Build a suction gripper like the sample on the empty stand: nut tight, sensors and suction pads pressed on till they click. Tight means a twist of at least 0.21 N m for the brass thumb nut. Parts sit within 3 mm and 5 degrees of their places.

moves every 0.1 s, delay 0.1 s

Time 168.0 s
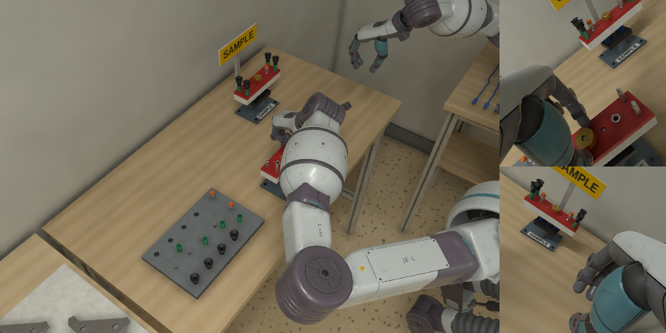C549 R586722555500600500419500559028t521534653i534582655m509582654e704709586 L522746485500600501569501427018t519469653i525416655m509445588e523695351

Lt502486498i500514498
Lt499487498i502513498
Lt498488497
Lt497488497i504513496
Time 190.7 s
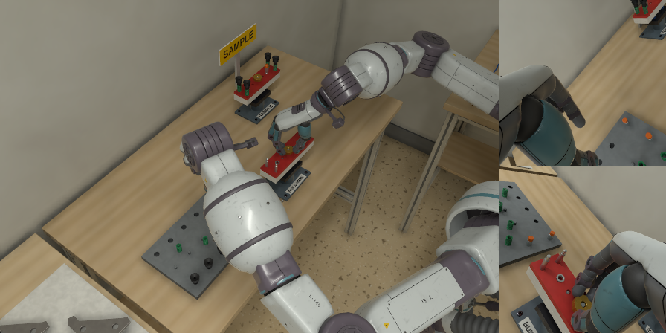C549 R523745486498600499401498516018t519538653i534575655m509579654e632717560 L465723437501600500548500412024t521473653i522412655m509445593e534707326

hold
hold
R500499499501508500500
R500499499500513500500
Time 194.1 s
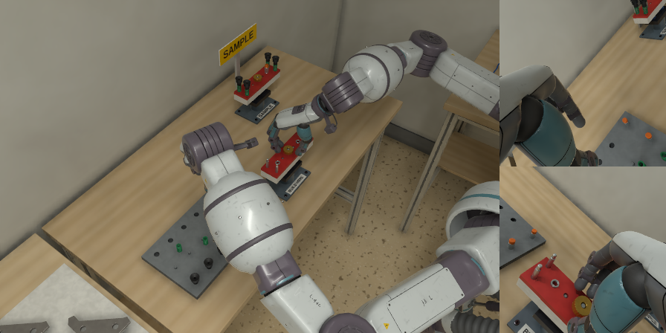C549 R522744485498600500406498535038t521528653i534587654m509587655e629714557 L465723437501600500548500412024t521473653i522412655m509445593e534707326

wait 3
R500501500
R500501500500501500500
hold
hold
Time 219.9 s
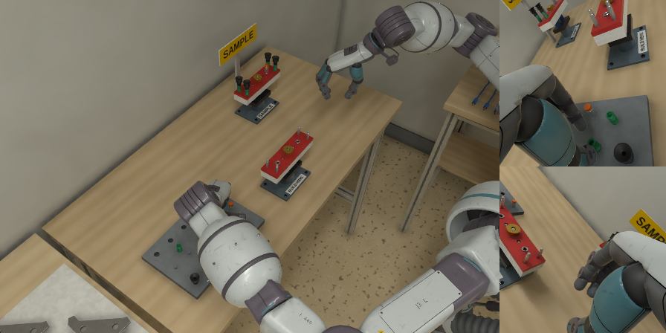C549 R564724530499600500401499517040t522527653i534588655m509589654e680715584 L475766438501600505489505401012t521465653i523419655m509445593e535716322

R528493529e532499506
R519495520500501499500
R509497510
hold
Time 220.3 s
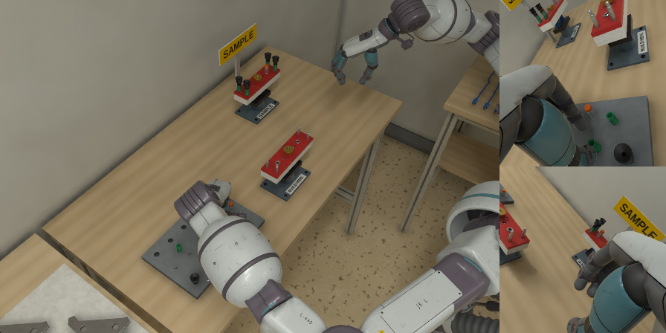C549 R574722539499600500402499519040t522527653i534588655m509589654e691715586 L475765438501600505489505401012t521465653i523419655m509445593e535716322

hold
hold
L501508500501500500500
L501515501
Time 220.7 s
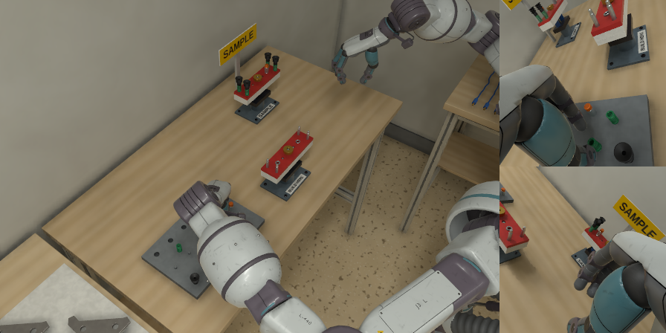C549 R573722539500600500402500519040t522527653i534588655m509589654e691715586 L475767438501600506489506401012t521465653i523419655m509445593e535717322

L500517500
L500513500
L500507500
L500502500
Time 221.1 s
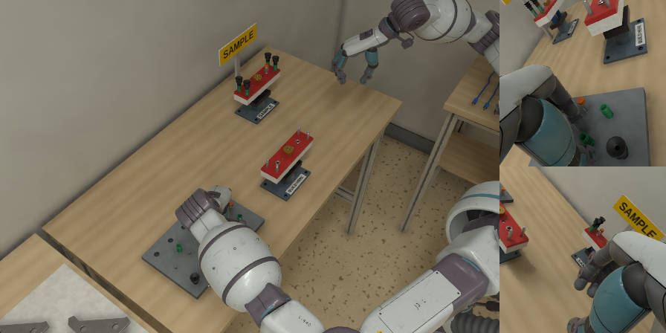C549 R573722539500600500402500519040t522527653i534588655m509589654e691715586 L475772438501600506489506401012t521465653i523419655m509445593e536717322

R501500501
hold
Lt500498500i500502500
Lt500494500i501505500
Li501505500
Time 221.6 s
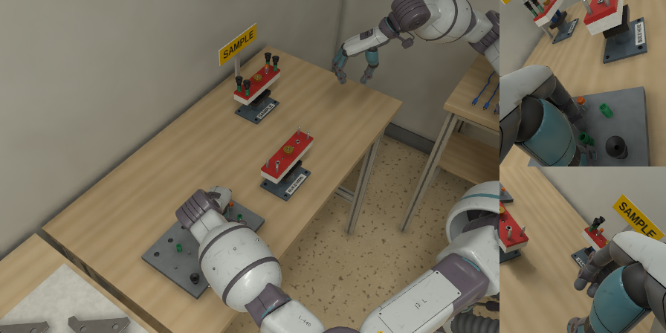C549 R574722539500600500402500519040t522527653i534588655m509589654e691715586 L475772438501600506489506401011t521464653i523420655m509445593e536717322

Lt500495500i501506500
Lt500496500i500505500
Lt500496500i500505500
Lt500500499i500501500
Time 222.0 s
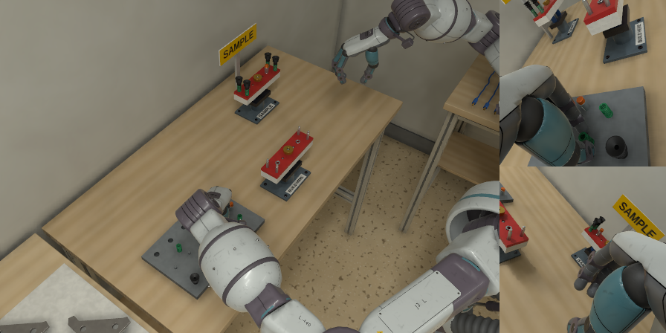C549 R574722539500600500402500519040t522527653i534588655m509589654e691715586 L475772438501600506489506401002t521458653i524426655m509445593e536717322

Lt500497499i501504499m500500499
Lt500495499i501506498m500501496
hold
Lt501494498m500500496
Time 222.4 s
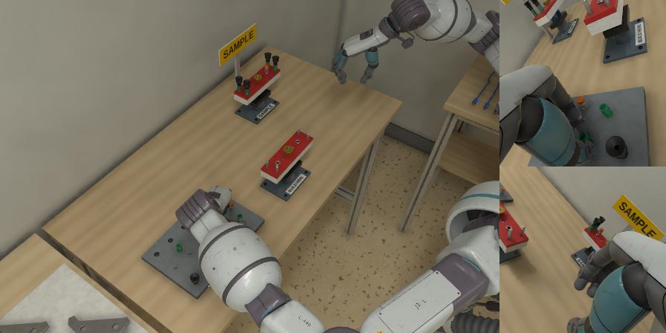C549 R574722539500600500402500519040t522527653i534588655m509589654e691715586 L475772438501600506489506401001t521458653i524428655m509446590e536717322

Lt501494498m500500496
Lm500500496
L500499500t501495499i501506498m500500496
L500494500
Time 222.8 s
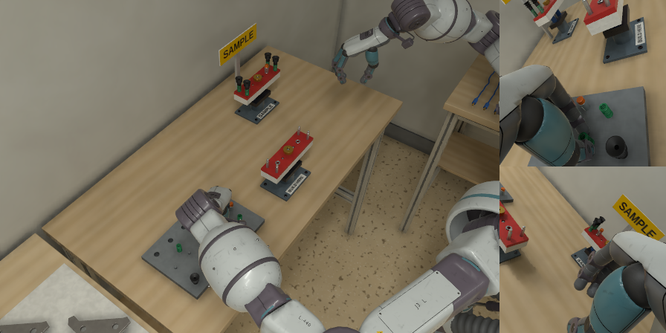C549 R574722539500600500402500519040t522527653i534588655m509589654e691715586 L475772438501600506489506401000t521457653i524428655m509446585e536717322

L500487500m500499497
L501477500
L502468501
L506460505
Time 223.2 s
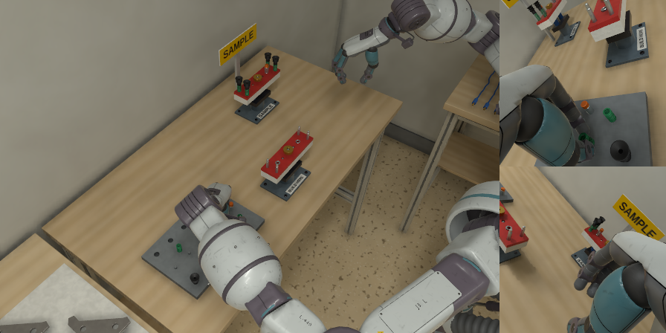C549 R574722539500600500402500519040t522527653i534588655m509589654e691715586 L475765438501600506489506401001t521458653i524428655m509445582e536716322

L511457511
R500500500 L520462521e494493508
L527469529
L531476532
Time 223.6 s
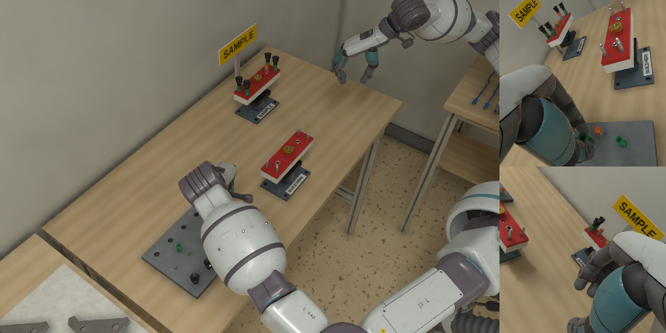C549 R574722539500600500402500519040t522527653i534588655m509589654e691715586 L482748444501600506489506401001t521458653i524428655m509445582e534713325

L531476533
L532478533
L532478533
L532479532
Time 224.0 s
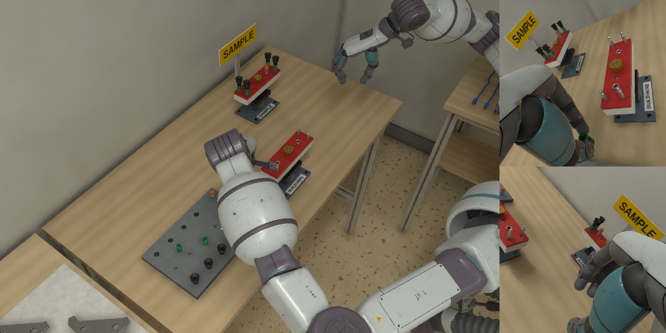C549 R574722539500600500402500519040t522527653i534588655m509589654e691715586 L495738459501600506489506401001t521458653i524428655m509445582e531706331

L529482530e492488518
L521493522500500499500i500504499
L512503513
L505504505
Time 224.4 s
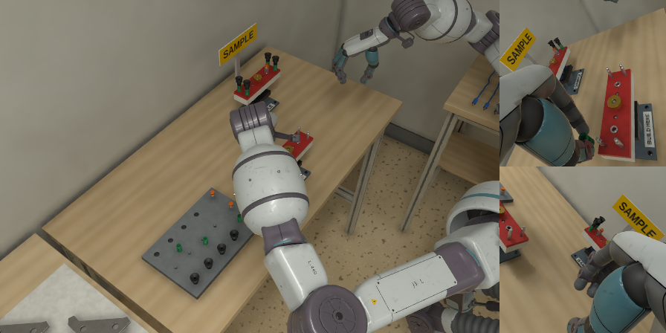C549 R574722539500600500402500519040t522527653i534588655m509589654e691715586 L506733470501600505489505401001t521458653i524428655m509445582e528702337

hold
hold
L500500500
hold
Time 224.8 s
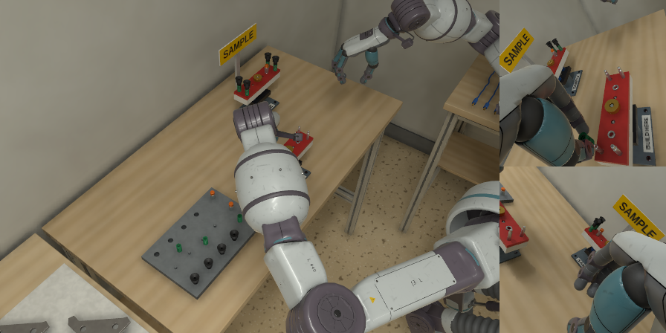C549 R574722539500600500402500519040t522527653i534588655m509589654e691715586 L507733471502600506489506401001t521458653i524428655m509445582e528702337

hold
hold
L500501500501500501500
L499502501502500501500
hold
